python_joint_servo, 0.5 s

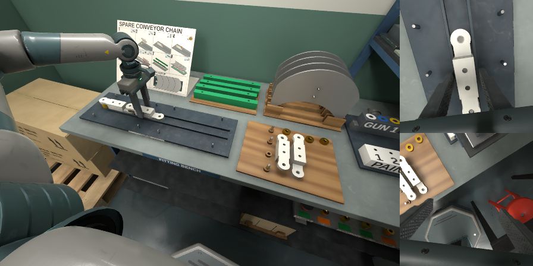R joints 129 53 -90 124 -58 106 -74, 420 -281 312, 7 -10 -99, -54 -84 4, 128. L joints 115 72 -122 106 -85 80 -51, 524 490 41, 0 0 -100, -99 -12 0, 50. Torso joints 547. Base. Head 26 48. Camera 125 35 511, 61 29 -74, 43 -90 0
right.servo_j([2.251, 0.933, -1.563, 2.171, -1.016, 1.857, -1.283])
right.gripper.move(0.128)
left.servo_j([2.011, 1.251, -2.128, 1.858, -1.483, 1.404, -0.885])
left.gripper.move(0.050)
torso.move(0.547)
base.move(0.000, 0.000, 0.000)
head.move(0.448, 0.830)

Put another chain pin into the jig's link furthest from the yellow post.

right.servo_j([2.250, 0.933, -1.563, 2.171, -1.017, 1.857, -1.284])
left.servo_j([2.079, 1.198, -2.077, 1.885, -1.414, 1.492, -0.811])
